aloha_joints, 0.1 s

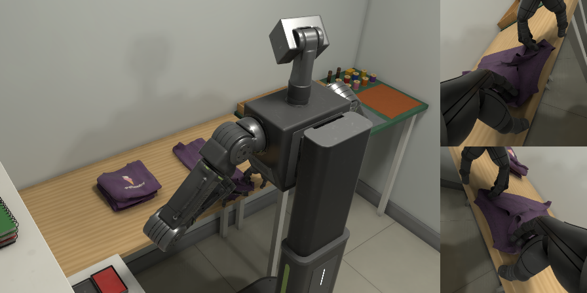R joints 26 52 -93 133 -17 -59 68, 269 -75 14, 9 7 -99, 82 56 12, 43, tips 12 12 104, 18 67 105, 3 68 105, -11 67 102, -23 69 92. L joints 1 49 -66 133 -12 -55 48, 270 73 13, 9 -7 -99, -81 57 -11, 43, tips 12 -12 105, 18 -66 105, 3 -68 105, -11 -67 102, -23 -69 92. Torso joints 761. Base. Camera -721 866 1181, 64 -49 -59, -59 -81 3
[0.019, 0.853, -1.152, 2.326, -0.208, -0.955, 0.845, 0.53, 0.012, -0.012, 0.105, 0.018, -0.066, 0.105, 0.003, -0.068, 0.105, -0.011, -0.067, 0.102, -0.023, -0.069, 0.092, 0.447, 0.913, -1.627, 2.330, -0.299, -1.027, 1.194, 0.53, 0.012, 0.012, 0.104, 0.018, 0.067, 0.105, 0.003, 0.068, 0.105, -0.011, 0.067, 0.102, -0.023, 0.069, 0.092, 0.761, 0.000, 0.000, 0.000]

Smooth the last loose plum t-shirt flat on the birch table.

[-0.147, 0.882, -1.105, 2.288, -0.527, -0.761, 1.007, 0.58, 0.013, -0.011, 0.105, 0.018, -0.069, 0.105, 0.003, -0.069, 0.105, -0.011, -0.069, 0.102, -0.023, -0.071, 0.092, 0.313, 0.953, -1.621, 2.292, -0.635, -0.926, 1.352, 0.57, 0.012, 0.011, 0.104, 0.018, 0.069, 0.105, 0.003, 0.068, 0.105, -0.011, 0.069, 0.102, -0.023, 0.071, 0.092, 0.761, 0.000, 0.000, 0.000]
